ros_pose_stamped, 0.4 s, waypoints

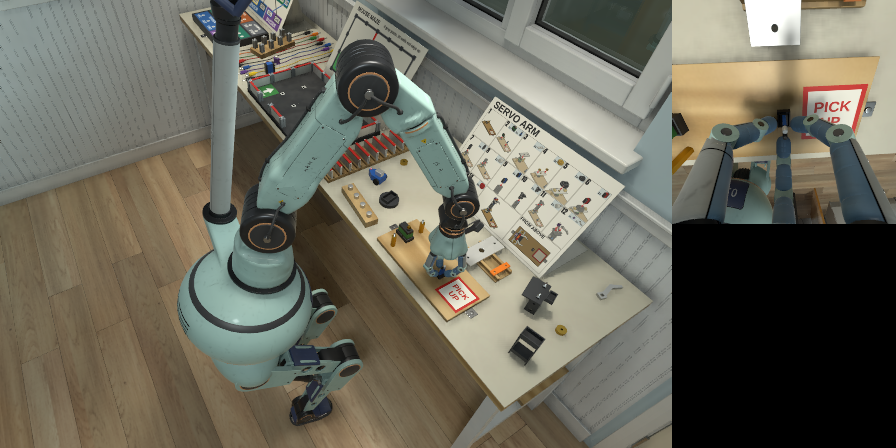R 347 -160 793, 1 -4 -100, -42 -91 3, 19, tips 0 -18 146, 15 9 146, -15 8 146. Base. Camera -189 -667 1734, 28 60 -75, 91 -41 2
pose: {position: {x: 0.3469, y: -0.1598, z: 0.7929}, orientation: {x: 0.976, y: -0.216, z: 0.009, w: 0.018}}
gripper: {position: 0.0189}
thumb: {thumb_x: 0.0000, thumb_y: -0.0180, thumb_z: 0.1465}
index: {index_x: 0.0153, index_y: 0.0086, index_z: 0.1465}
middle: {middle_x: -0.0147, middle_y: 0.0079, middle_z: 0.1465}
base: {forward: 0.0000, left: 0.0000, turn_left: 0.000}

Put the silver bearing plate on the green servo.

pose: {position: {x: 0.3473, y: -0.1594, z: 0.8064}, orientation: {x: 0.976, y: -0.216, z: 0.009, w: 0.018}}
gripper: {position: 0.0192}
thumb: {thumb_x: 0.0000, thumb_y: -0.0172, thumb_z: 0.1465}
index: {index_x: 0.0158, index_y: 0.0092, index_z: 0.1463}
middle: {middle_x: -0.0150, middle_y: 0.0085, middle_z: 0.1463}
base: {forward: 0.0000, left: 0.0001, turn_left: 0.000}
